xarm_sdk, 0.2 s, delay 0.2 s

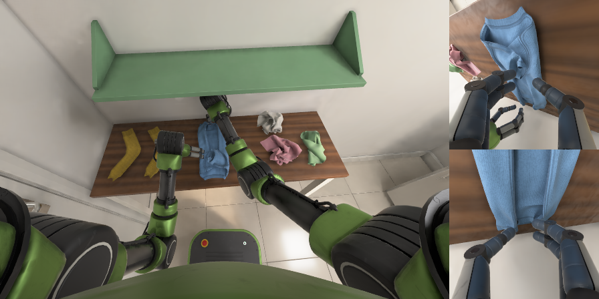R 687 50 871, 28 30 -91, -25 94 23, 27, tips 0 -22 145, 12 21 147, -12 21 146. L 475 127 887, 29 -47 -83, 23 88 -42, 26, tips 0 22 145, 12 -21 147, -12 -21 147. Base. Camera 102 1 1541, 52 0 -85, 0 -100 0
right.set_servo_cartesian([686.9, 50.0, 871.3, 166.1, 19.9, -169.7])
right.set_gripper_position(180)
right.move_thumb(0.0, -22.5, 145.4)
right.move_index(11.5, 21.2, 146.9)
right.move_middle(-11.5, 21.4, 146.3)
left.set_servo_cartesian([475.3, 126.6, 887.3, -153.2, 21.2, 175.8])
left.set_gripper_position(178)
left.move_thumb(0.0, 22.3, 145.3)
left.move_index(11.5, -21.3, 146.8)
left.move_middle(-11.5, -21.1, 146.6)
base.move(0.0, 0.0, 0.0)

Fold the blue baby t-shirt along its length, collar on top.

right.set_servo_cartesian([679.3, 44.4, 871.8, 167.1, 20.8, -167.0])
right.set_gripper_position(178)
right.move_thumb(0.0, -22.2, 145.4)
right.move_index(11.5, 21.1, 147.0)
right.move_middle(-11.5, 21.3, 146.3)
left.set_servo_cartesian([475.3, 126.6, 887.3, -153.3, 21.2, 175.8])
left.set_gripper_position(179)
left.move_thumb(0.0, 22.4, 145.2)
left.move_index(11.5, -21.8, 146.9)
left.move_middle(-11.5, -20.4, 146.5)
